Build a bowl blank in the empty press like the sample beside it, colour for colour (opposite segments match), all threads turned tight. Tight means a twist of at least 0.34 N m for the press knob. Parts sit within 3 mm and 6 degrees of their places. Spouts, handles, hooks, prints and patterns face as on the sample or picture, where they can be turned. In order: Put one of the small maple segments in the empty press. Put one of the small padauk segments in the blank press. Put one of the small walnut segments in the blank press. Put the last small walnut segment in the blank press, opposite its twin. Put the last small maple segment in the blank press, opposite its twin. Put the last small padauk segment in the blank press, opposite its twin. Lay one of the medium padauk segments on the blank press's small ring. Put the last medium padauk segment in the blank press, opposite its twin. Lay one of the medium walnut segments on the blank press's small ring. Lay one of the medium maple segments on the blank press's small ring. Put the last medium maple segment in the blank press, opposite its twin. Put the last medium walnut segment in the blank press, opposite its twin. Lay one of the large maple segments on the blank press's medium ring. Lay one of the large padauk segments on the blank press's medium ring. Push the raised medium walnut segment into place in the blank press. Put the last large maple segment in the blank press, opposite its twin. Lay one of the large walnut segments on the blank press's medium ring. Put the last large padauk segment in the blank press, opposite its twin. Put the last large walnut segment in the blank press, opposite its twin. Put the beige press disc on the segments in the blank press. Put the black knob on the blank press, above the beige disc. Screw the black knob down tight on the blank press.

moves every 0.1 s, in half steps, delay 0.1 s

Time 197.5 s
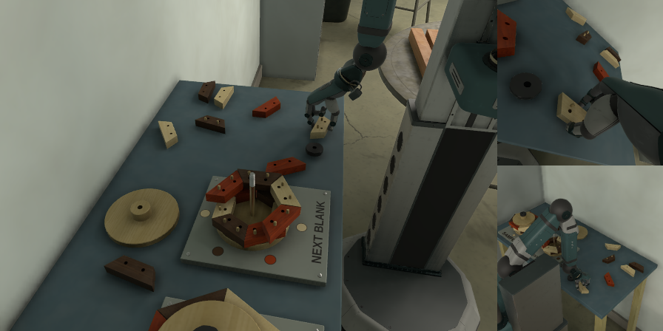C542 R550652464512599494412514545019t515523624i515571626m506544571e577508454

Rt501518496i502483496m500500498
Rt502526492i503475492m500500497
R500498500t502526492m500500497
R498486499i504475492m500500497
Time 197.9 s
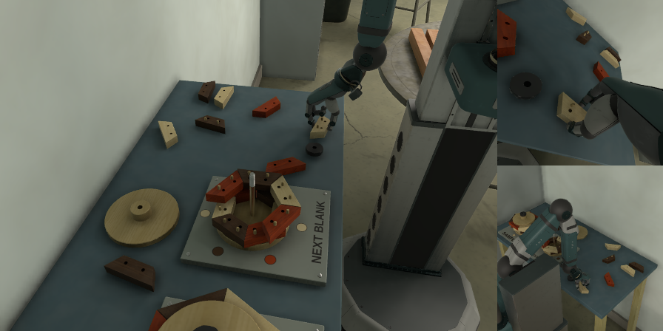C542 R550652464512599494412514545017t515525624i514569625m507544568e577508454

R493470496500498500500m500500497
R476446485500494500500t502526492m500500497
R456426472500488500500
R428422452500480500500m500501498
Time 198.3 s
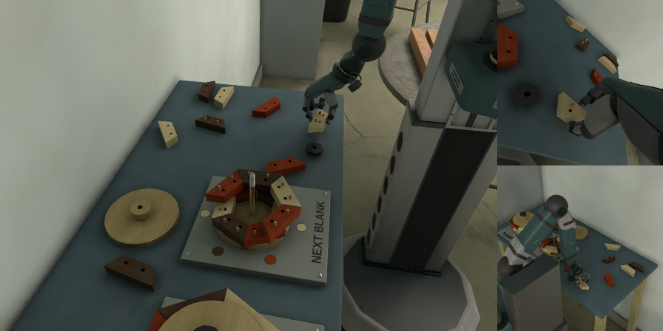C542 R547644462512599494411513543017t515525624i515569625m507544565e581503451

R409430435500474500500
R397444423500472500500
R395454412500472500500
R399464402500472500500
